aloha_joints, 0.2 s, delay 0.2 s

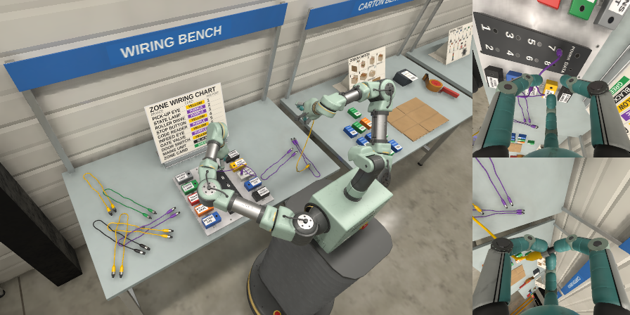R joints 137 30 -97 120 -132 125 -110, 467 -167 420, 63 -29 -72, 61 -39 69, 13, tips 0 -15 132, 12 6 132, -14 7 131. L joints 90 38 -78 83 -128 119 49, 566 222 175, 0 -12 -99, 72 69 -8, 34, tips 0 25 147, 22 -12 147, -22 -12 146. Torso joints 377. Base. Camera -163 764 1332, 48 -42 -77, -58 -81 9
[1.565, 0.665, -1.358, 1.449, -2.233, 2.085, 0.847, 0.24, 0.000, 0.025, 0.147, 0.022, -0.012, 0.147, -0.022, -0.012, 0.146, 2.398, 0.530, -1.701, 2.094, -2.303, 2.185, -1.928, 0.09, 0.000, -0.015, 0.132, 0.012, 0.006, 0.132, -0.014, 0.007, 0.131, 0.377, 0.000, 0.000, 0.000]

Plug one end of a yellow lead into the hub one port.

[1.451, 0.692, -1.164, 1.610, -1.995, 1.897, 0.269, 0.24, 0.000, 0.025, 0.147, 0.022, -0.012, 0.147, -0.021, -0.013, 0.146, 1.954, 0.634, -1.357, 2.132, -2.309, 2.119, -1.164, 0.00, -0.001, -0.006, 0.125, 0.006, 0.002, 0.128, -0.002, -0.003, 0.121, 0.377, 0.000, 0.000, 0.000]
